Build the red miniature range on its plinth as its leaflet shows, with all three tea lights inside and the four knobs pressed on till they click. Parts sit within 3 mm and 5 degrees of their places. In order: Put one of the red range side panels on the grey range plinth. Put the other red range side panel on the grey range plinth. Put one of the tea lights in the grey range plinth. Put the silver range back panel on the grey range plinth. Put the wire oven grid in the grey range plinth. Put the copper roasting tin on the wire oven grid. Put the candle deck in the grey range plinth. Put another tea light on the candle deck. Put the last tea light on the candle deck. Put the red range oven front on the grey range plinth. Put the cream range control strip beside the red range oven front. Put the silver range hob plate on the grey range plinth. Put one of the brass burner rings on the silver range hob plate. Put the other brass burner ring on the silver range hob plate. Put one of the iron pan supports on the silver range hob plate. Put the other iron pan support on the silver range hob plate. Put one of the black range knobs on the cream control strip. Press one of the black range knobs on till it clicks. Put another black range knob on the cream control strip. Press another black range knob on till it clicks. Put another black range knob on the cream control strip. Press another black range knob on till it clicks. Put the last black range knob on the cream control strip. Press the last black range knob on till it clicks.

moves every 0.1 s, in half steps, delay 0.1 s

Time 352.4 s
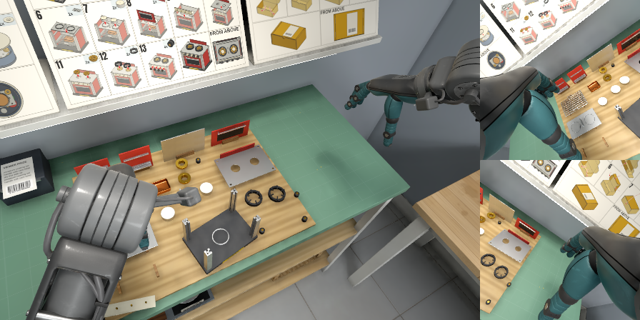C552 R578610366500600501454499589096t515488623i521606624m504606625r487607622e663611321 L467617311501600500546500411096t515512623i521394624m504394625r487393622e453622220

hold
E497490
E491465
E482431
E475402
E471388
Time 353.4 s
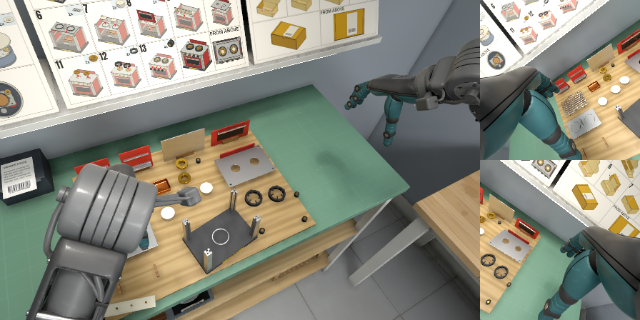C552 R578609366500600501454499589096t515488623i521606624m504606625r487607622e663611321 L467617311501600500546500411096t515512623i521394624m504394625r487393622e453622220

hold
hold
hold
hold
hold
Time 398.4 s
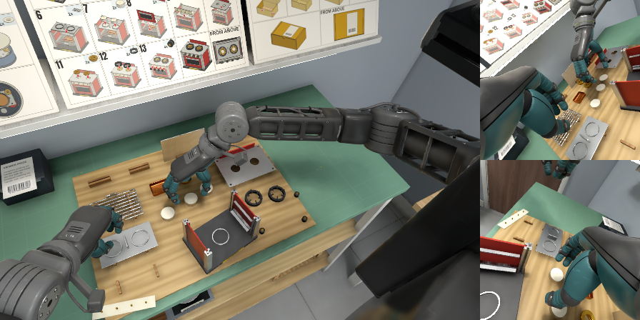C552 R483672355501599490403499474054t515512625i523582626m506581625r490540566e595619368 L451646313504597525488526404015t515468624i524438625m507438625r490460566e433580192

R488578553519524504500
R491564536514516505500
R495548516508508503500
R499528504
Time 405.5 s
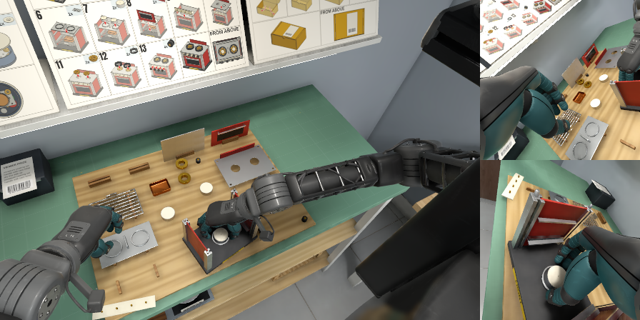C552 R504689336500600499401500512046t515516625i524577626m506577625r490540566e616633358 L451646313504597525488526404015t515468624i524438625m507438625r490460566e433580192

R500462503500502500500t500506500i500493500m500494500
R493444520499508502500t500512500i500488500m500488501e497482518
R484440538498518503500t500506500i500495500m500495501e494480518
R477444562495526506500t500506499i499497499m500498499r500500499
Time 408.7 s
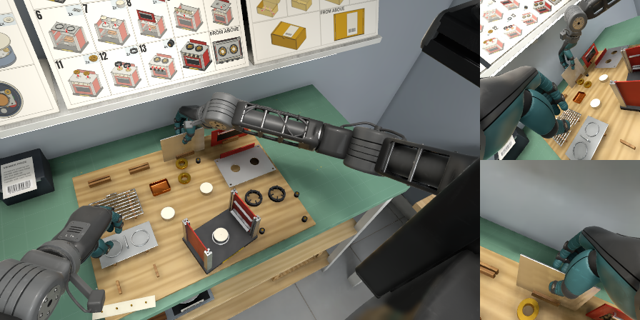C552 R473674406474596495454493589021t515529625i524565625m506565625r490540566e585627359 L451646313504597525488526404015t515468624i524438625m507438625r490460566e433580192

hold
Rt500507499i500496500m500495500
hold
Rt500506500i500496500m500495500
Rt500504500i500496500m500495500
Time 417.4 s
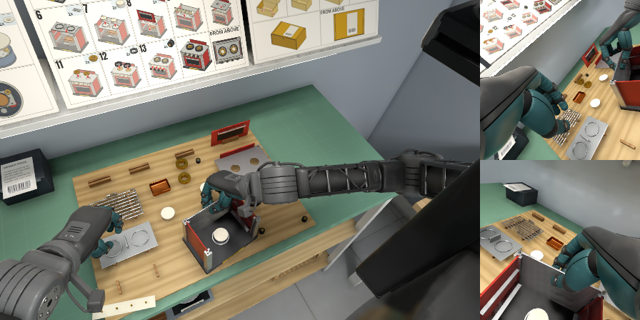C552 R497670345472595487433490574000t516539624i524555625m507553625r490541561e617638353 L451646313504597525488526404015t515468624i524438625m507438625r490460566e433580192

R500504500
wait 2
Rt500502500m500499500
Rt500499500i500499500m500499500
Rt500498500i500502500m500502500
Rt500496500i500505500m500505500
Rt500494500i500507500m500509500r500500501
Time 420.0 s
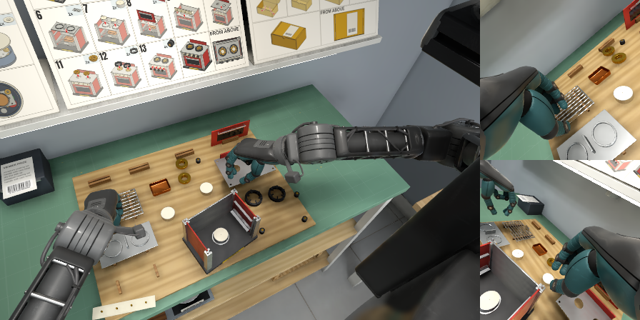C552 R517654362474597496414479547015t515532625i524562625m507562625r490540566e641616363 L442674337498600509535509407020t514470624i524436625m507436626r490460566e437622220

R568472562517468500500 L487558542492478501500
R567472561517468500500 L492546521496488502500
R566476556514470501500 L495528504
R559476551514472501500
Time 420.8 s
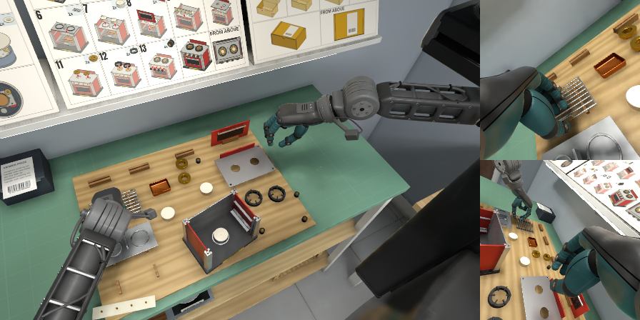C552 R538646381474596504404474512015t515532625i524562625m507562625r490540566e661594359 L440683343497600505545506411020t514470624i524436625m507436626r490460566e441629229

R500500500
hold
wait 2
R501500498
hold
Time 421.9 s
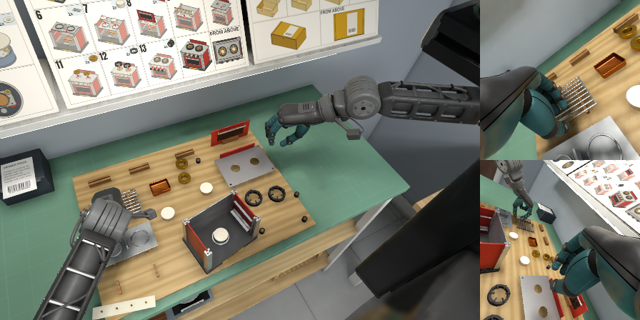C552 R538646381474596505404474511015t515532625i524562625m507562625r490540566e661593359 L440683343497600505545506411020t514470624i524436625m507436626r490460566e441629229

L490516503501500498500
L490518503
L493516502
L499516502
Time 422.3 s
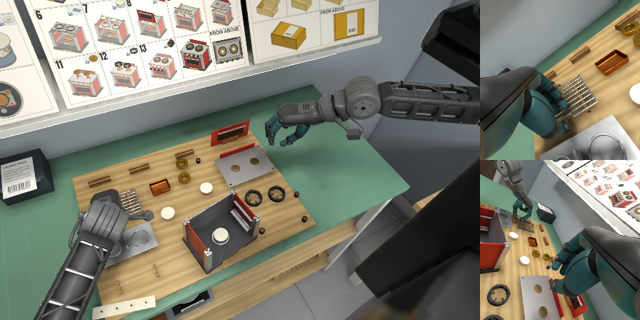C552 R538646381474596505404474511015t515532625i524562625m507562625r490540566e661593359 L438687344498600505545506411020t514470624i524436625m507436626r490460566e441629229

L500516500
hold
hold
hold
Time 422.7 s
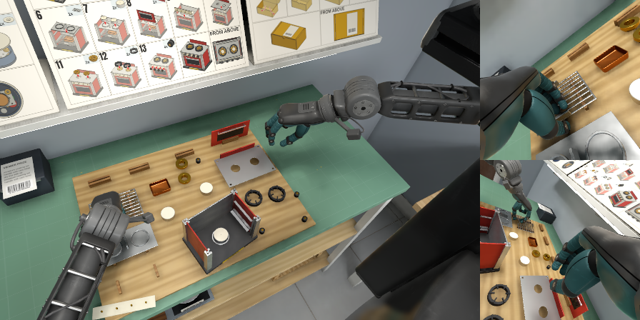C552 R538646381474596505404474511015t515532625i524562625m507562625r490540566e661593359 L438689344498600505545506411020t514470624i524436625m507436626r490460566e442630229

Lt501495500i500505500m500506500
hold
Lt500495500i500505500m500506500
Lt500496500i500505500m500506500
Lt500496500i500505500m500506500
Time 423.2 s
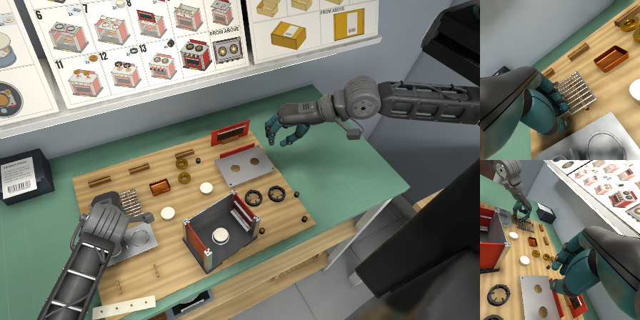C552 R538646381474596505404474511015t515532625i524562625m507562625r490540566e661593359 L438689344498600505545506411007t515464624i524442626m507443626r490460566e442630229

Lt500496500i500505500m500506500
Lt500495500i500506500m500504499
Lt500498500i500501500
Lt501494498i499502499m499504498r500500499
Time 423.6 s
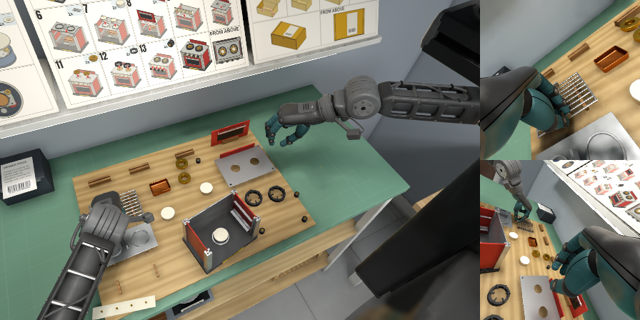C552 R538646381474596505404474511015t515532625i524562625m507562625r490540566e661593359 L438688344498600505545506411000t515462625i524447626m507447626r490460566e442630229

L500502500t501490496i498503498m499506497r500500497
Lt501488495i499504497
Lt501488496i499506498m499508497r500500497
Lr500500497
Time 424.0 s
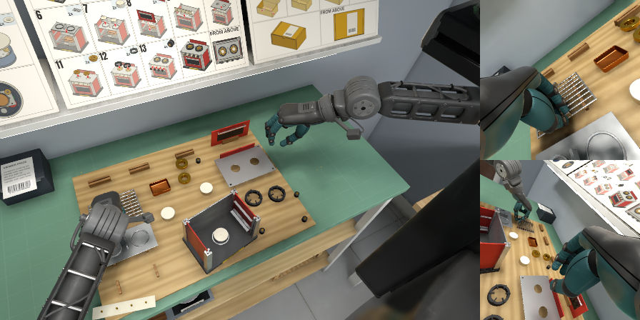C552 R538646381474596505404474511015t515532625i524562625m507562625r490540566e661593359 L438689344498600505545506411000t515461624i524447625m506448626r490460562e442630230

hold
Li499505498r500500497
L500492500
L500476500m500506496r500499497
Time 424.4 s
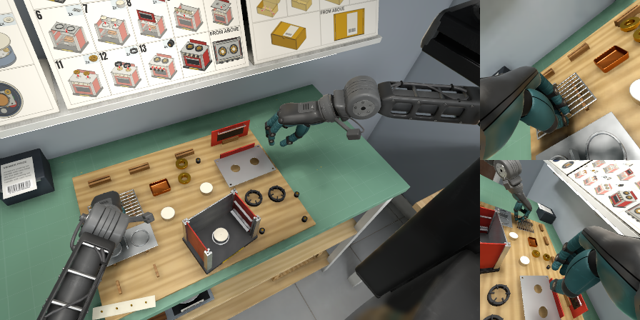C552 R538646381474596505404474511015t515532625i524562625m507562625r490540566e661593359 L438688344498600505545506411000t515461624i524448625m506449626r490460559e442630230

L503462500502498501500
L508456499
L526456494500498503500r500499499
L551454491499496504500
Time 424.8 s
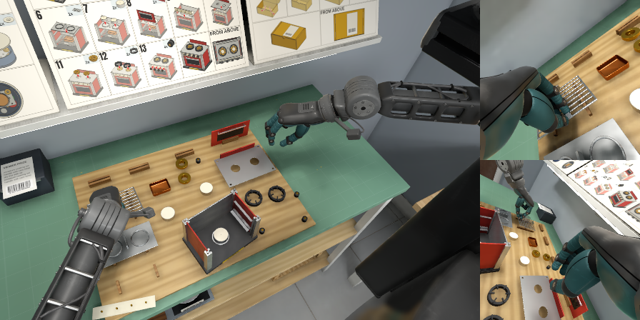C552 R538646381474596504404474511015t515532625i524562625m507562625r490540566e661593359 L440680343497600506546507412000t515461624i524447625m507448626r490458557e441628229

L575452485499496509500
L587450482499494509500e506508509
L591446480499494509500
L591444480499494509500
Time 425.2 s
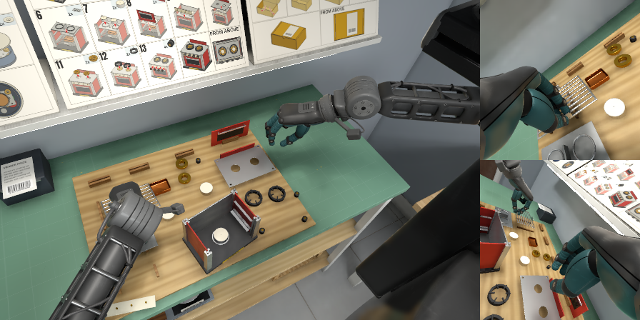C552 R538646381474596504404474511015t515532625i524562625m507562625r490540566e661593359 L456670339490599505549509413000t515461624i524447625m507448626r490458556e442630230

L593444481499494509500
L593446481497494510500
L592446483497494510500
L593446481499494509500
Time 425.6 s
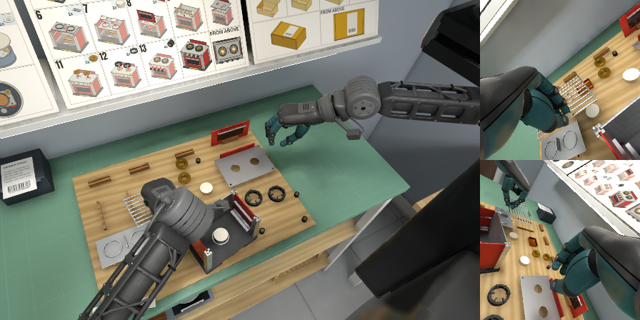C552 R538646381474596505404474511015t515532625i524562625m507562625r490540566e661593359 L475659335483599504552512416000t515461624i524447625m507448626r490458556e447635238

L596450481499494509500
L599456480499494512500e545520577
L587470482499496509500e545518567
L563484489498498506500e552526538
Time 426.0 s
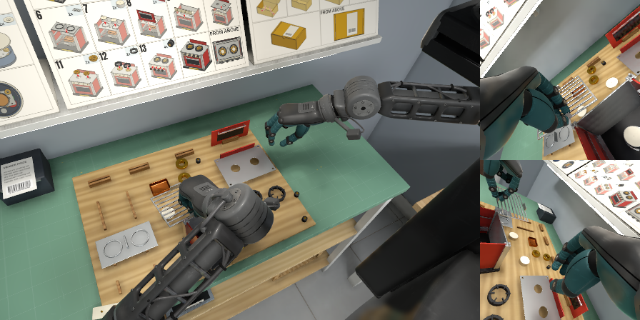C552 R538646381474596505404474511015t515532625i524562625m507562625r490540566e661593359 L494650331477597503555515418000t515461624i524447625m507448626r490458556e456640252

R498500499 L546496491499500504500e599566493
L536502492499498504500e620576471
L535504489498496503500e598554478
L531500491499496504500e571530490
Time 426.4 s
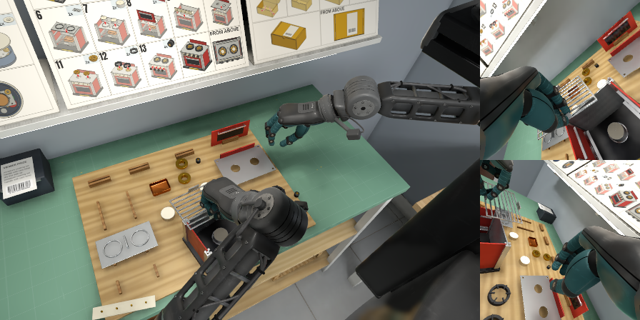C552 R538646381474596504404474511015t515532625i524562625m507562625r490540566e661593359 L502649329475597501556516418000t515461624i524447625m507448626r490458556e475652250

L540504492501498506500e570526492
L557514487498498506500e578526488
L553522489499498504500e569520481
L532528494500498503500e543512475
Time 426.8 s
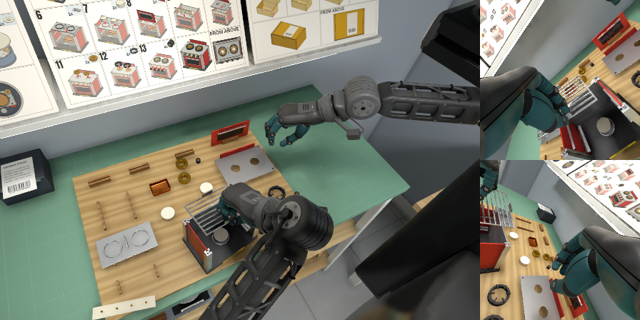C552 R538646381474596505404474511015t515532625i524562625m507562625r490540566e661594359 L511652327471596500557517419000t515461624i524447625m507448626r490458556e490657247

L510524497e517506480
hold
L500502500
hold
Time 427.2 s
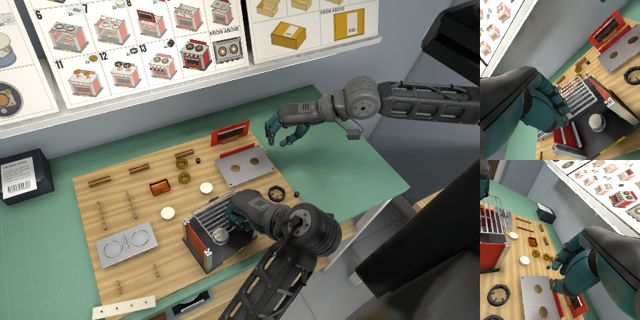C552 R538646381474596505404474511015t515532625i524562625m507562625r490540566e661593359 L512655327471596500557518420000t515461624i524447625m507448626r490458556e492657245

hold
hold
hold
L500506500498504503500
L498512499495506506500
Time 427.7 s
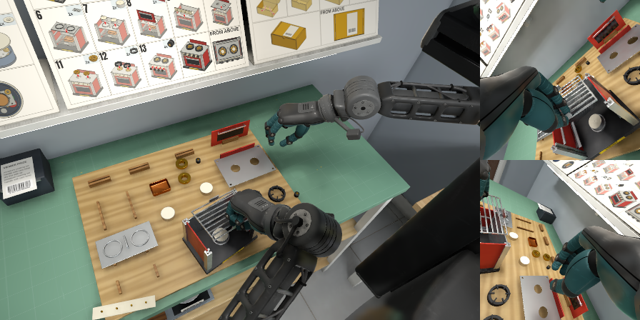C552 R538646381474596505404474511015t515532625i524562625m507562625r490540566e661593359 L512655327470595500556517419000t515461624i524447625m507448626r490458556e492657245

L498520499
L500524500499502502500
L500528500
L500530500
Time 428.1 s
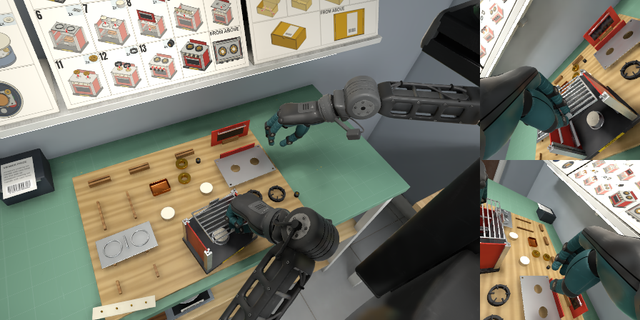C552 R538646381474596505404474511015t515532625i524562625m507562625r490540566e661593359 L512660327468595499554517418000t515461624i524447625m507448626r490458556e491658242

L499536502
L499544502
L499548502
L500548500
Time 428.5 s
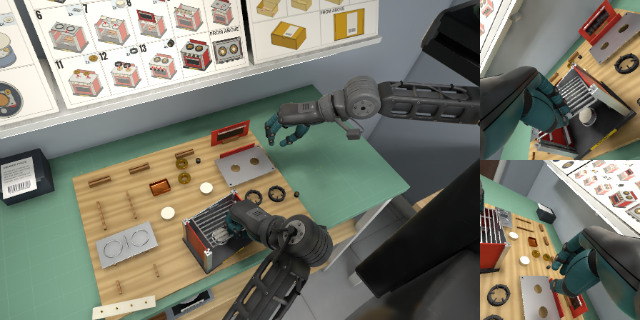C552 R538646381474596505404474511015t515532625i524562625m507562625r490540566e661593359 L512668327468595499554517418000t515461624i524447625m507448626r490458556e490658238

L500546500
L500540500
L499530502502502497500
L499522502504502495500e488498489
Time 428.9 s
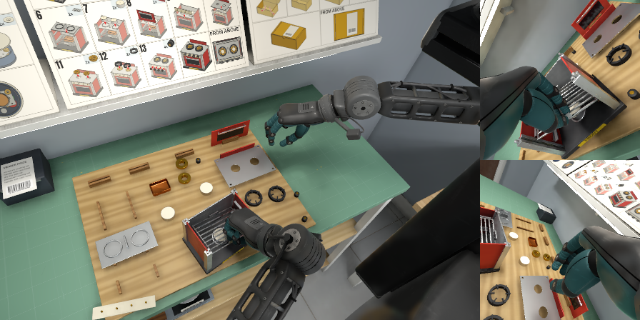C552 R538646381474596505404474511015t515532625i524562625m507562625r490540566e661593359 L512676327469595500554517418000t515461624i524447625m507448626r490458556e490658235

L498516499505500494500
L498512499506500492500
L498512499509500487500
L497512500512500484500
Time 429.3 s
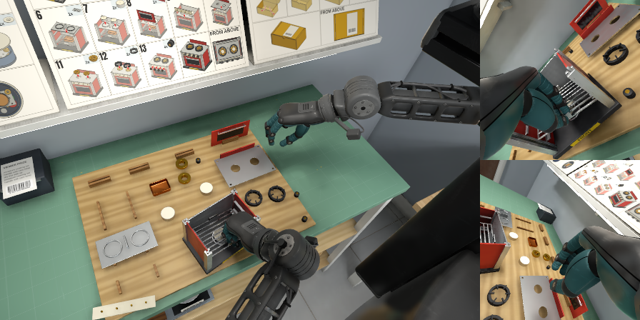C552 R538646381474596505404474511015t515532625i524562625m507562625r490540566e661593359 L512679327475597504555518418000t515461624i524447625m507448626r490458556e487658232

L498512499512500484500
L498510499512500484500
L498508499509500487500
L498506499509500491500
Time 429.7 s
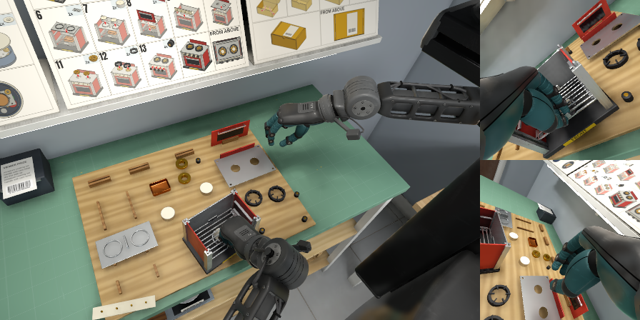C552 R538646381474596504404473511015t515532625i524562625m507562625r490540566e661593359 L511682327485598511557518420000t515461624i524447625m507448626r490458556e485657226

L498504499
L497502500
L497502500
hold
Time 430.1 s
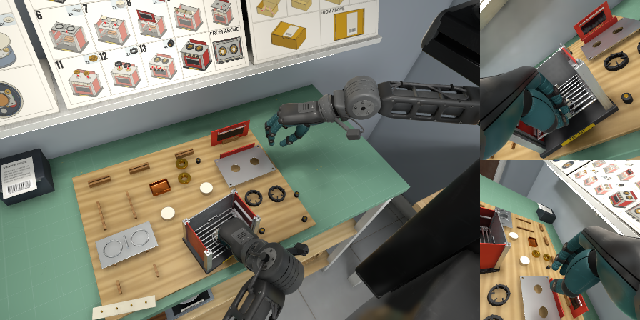C552 R538646381474596505404474511015t515532625i524562625m507562625r490540566e661593359 L511682327487598514557519420000t515461624i524447625m507448626r490458556e484657224

hold
hold
Lt500494498i499502499m499504498
Lt501500500i500501500m500501500
Lt500502500i500498500m500498500
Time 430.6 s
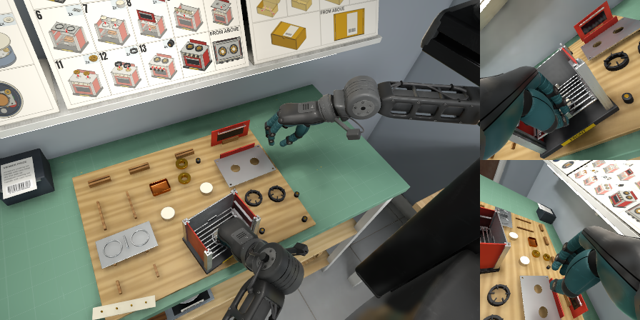C552 R538646381474596505404474511015t515532625i524562625m507562625r490540566e661593359 L511682327487598514557519420000t515462624i524447625m506448626r490458556e484657224

Lt500504500i500496500m500496500
Lt500507500i501490501m500490500r500501502
Li500493500m500492500r500501505
Lt500502500i500497500r500502506
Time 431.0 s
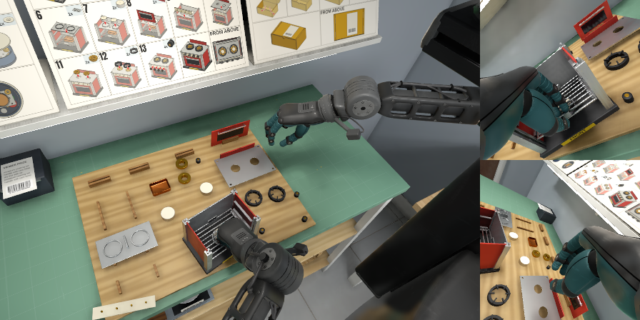C552 R538646381474596505404474511015t515532625i524562625m507562625r490540566e661593359 L511682327486598514557519420014t515468625i524439626m507439626r490459559e484657224

Lr500501506
Lr500500505
Lm500501500r500500503
hold
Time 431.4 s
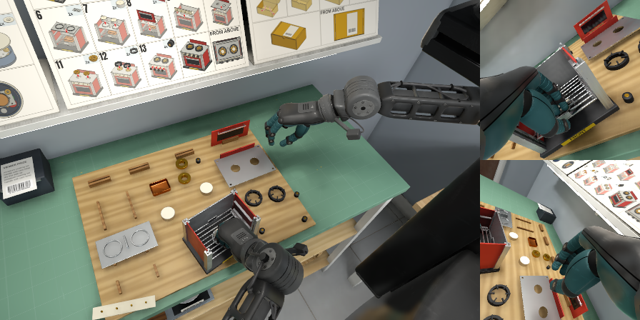C552 R538646381474596505404474511015t515532625i524562625m507562625r490540566e661593359 L511682327486598514557519420014t515468625i524439626m507438626r490460566e484657224

hold
L500480500
L500456500
L499430502e500502524
L496416505498502499500t500505500i500495500m500495500e498502533
